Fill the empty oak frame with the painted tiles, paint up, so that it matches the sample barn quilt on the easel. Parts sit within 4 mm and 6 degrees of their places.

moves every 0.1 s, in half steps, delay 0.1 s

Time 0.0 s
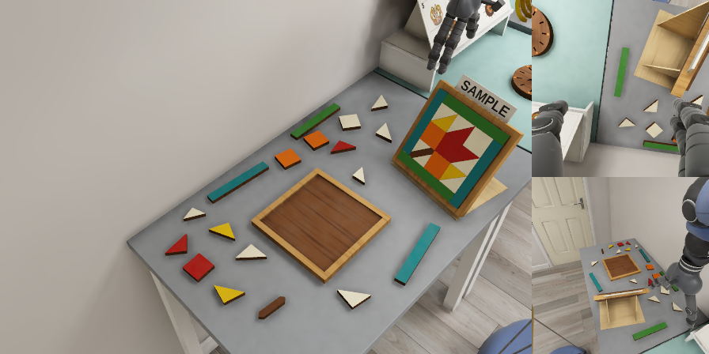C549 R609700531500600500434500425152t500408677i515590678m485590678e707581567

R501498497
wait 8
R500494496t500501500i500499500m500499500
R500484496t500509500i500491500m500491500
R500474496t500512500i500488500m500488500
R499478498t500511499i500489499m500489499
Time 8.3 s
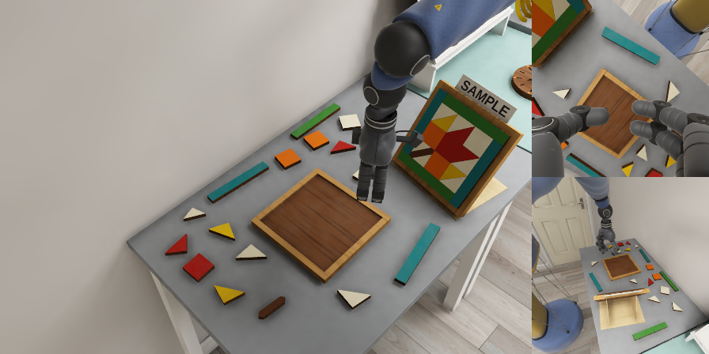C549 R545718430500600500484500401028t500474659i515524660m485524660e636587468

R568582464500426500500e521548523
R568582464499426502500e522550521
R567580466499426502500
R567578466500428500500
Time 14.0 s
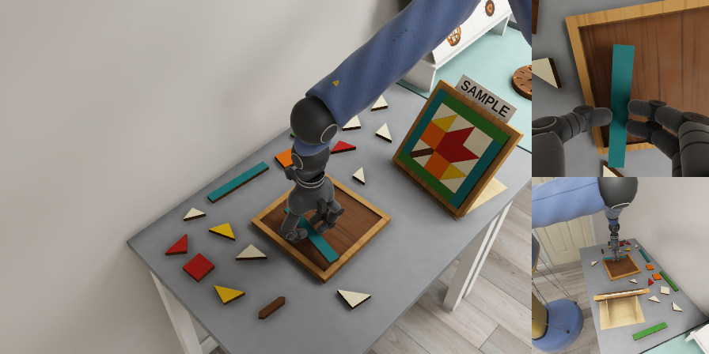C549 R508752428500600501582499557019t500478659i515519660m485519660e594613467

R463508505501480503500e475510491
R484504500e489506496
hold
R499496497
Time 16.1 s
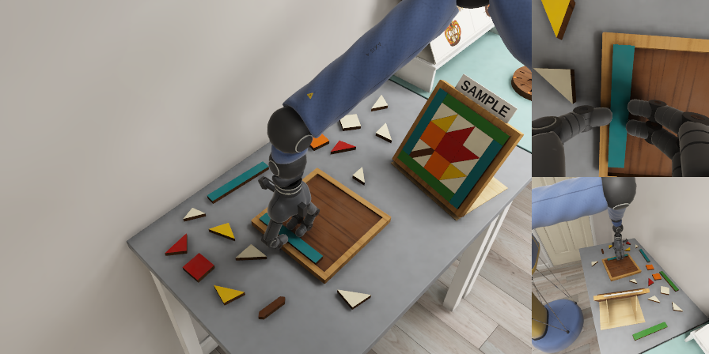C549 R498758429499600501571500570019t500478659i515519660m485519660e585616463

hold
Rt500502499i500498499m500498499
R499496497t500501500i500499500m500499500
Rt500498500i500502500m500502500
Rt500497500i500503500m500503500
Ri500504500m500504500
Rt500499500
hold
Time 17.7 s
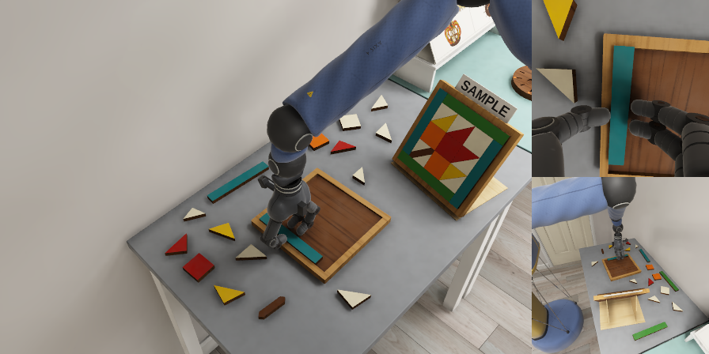C549 R497756429499600501571500570026t500475659i515524660m485524660e586615463

R534464530
R553474549
R566484566e574488527
R572492581e580494528
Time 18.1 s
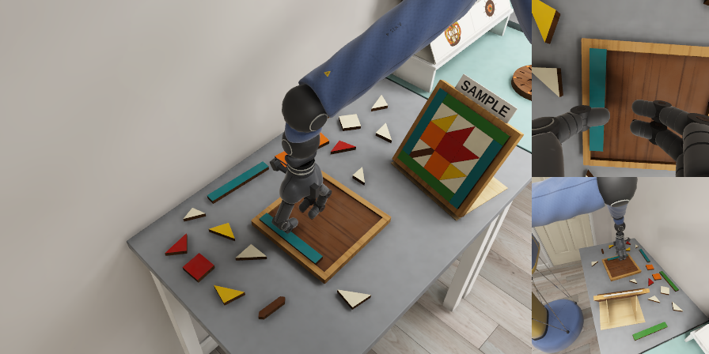C549 R506750438499600501571500570028t500474659i515525660m485525660e596611467

R575496592e589496529
R577498597
R574498598501502498500
R570496600e592534528
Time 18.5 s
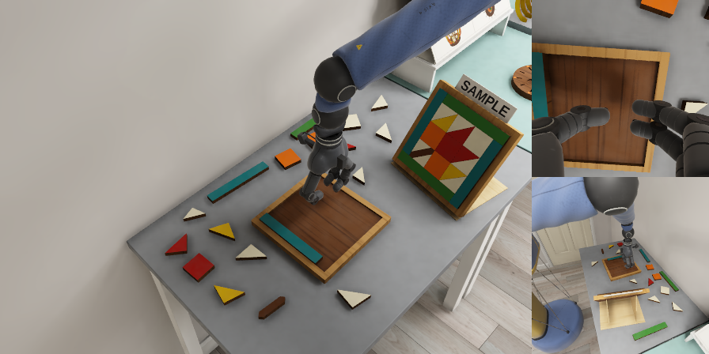C549 R523750459499600500572501570028t500474659i515525660m485525660e615609473

R569496602e596544528
R574500602e592550523
R573498600e581534515
R576498599501502498500
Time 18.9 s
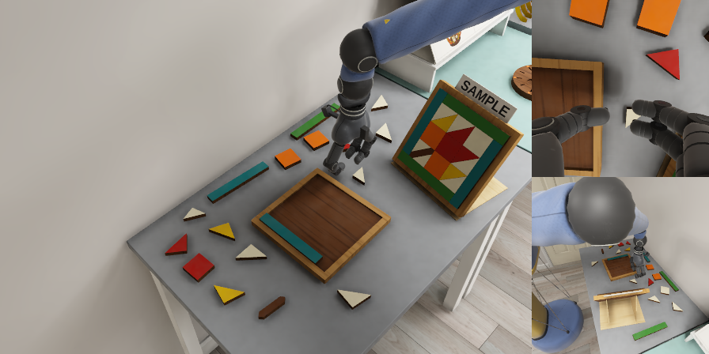C549 R539750482499600500572501569028t500474659i515525660m485525660e637617478

R577494597
R582496591
R589498588e576530503
R595498584e577534501
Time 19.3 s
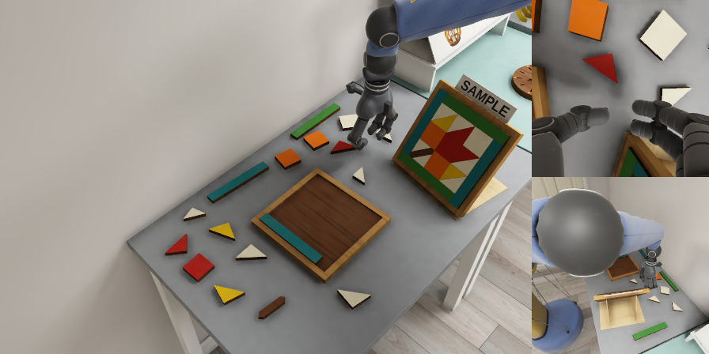C549 R557750503499600500573501569028t500474659i515525660m485525660e653619479

R600498576503502499500
R603496566
R609496555
R616500546
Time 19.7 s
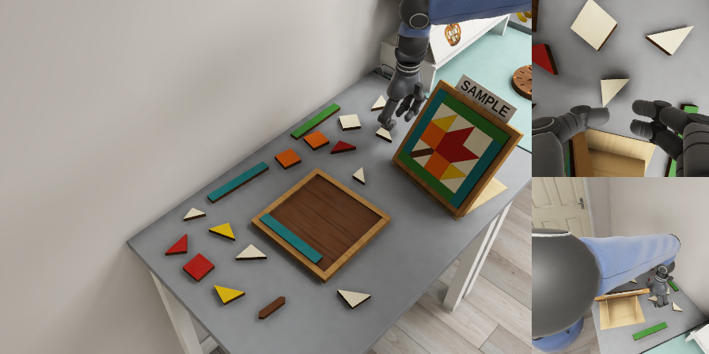C549 R580750520499600500573500568028t500474659i515525660m485525660e671624478

R618506535e578514483
R606512524501502498500e569514483
R586514513e556518485
R563514505e538514489
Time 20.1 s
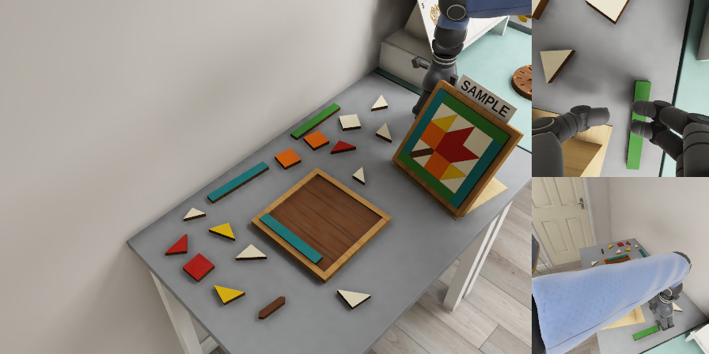C549 R604752528499600501574500568028t500474659i515525660m485525660e690627474

R543508501
R519500499
R506498497
hold
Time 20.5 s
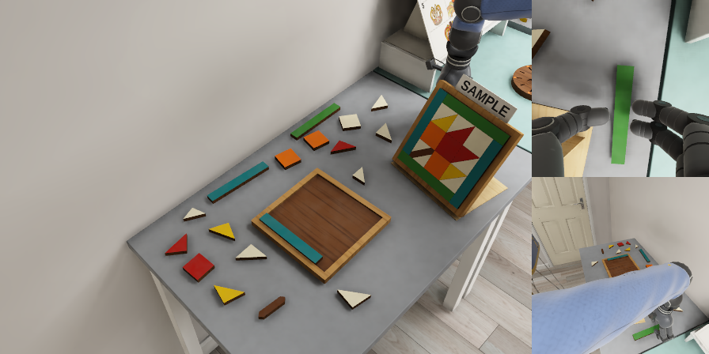C549 R612754529500600501574500568028t500474659i515525660m485525660e698629472

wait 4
R499494497
hold
hold
hold
R504506497
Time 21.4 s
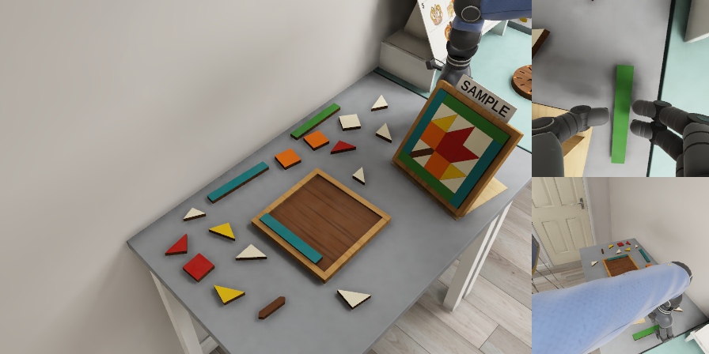C549 R612754528500600501574499568028t500474659i515525660m485525660e698629472

R505518498
R505522498
R502518496e498520504
R500514496e498524504
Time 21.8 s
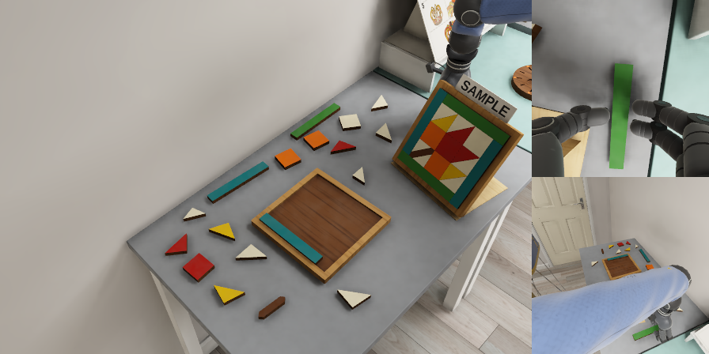C549 R613758529500600501574499568028t500474659i515525660m485525660e697630472

R499508497e498524504
hold
hold
hold
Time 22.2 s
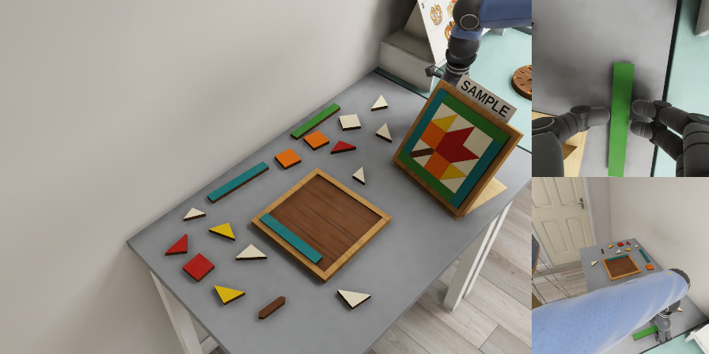C549 R613761529500600501574500568028t500474659i515525660m485525660e698634472

R502498496
R502500496
hold
hold
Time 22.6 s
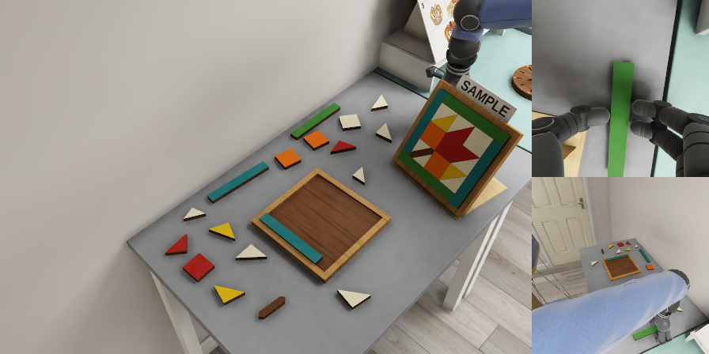C549 R613761529500600501574500568028t500474659i515525660m485525660e698634472

hold
Rt500506500i500494500m500495500
hold
Rm500495500
Rt500499500i500494500m500495500
Rt500499499i500499499m500499499
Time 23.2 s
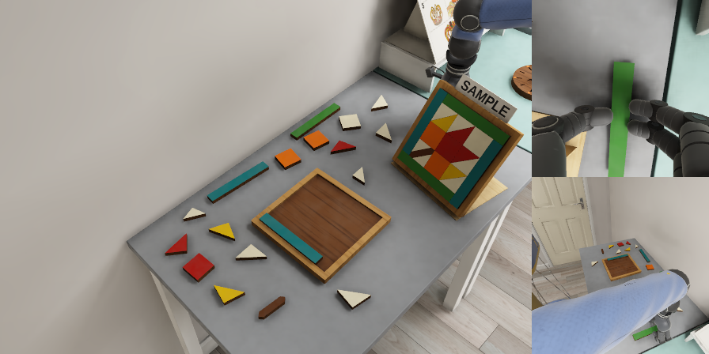C549 R613761529500600501574500568019t500479659i515521661m485520660e698634472

Rt500501498i500498498m500499499
Rt500503498m500499499
Rt500504498i500498499m500497499
hold
Rt500504498
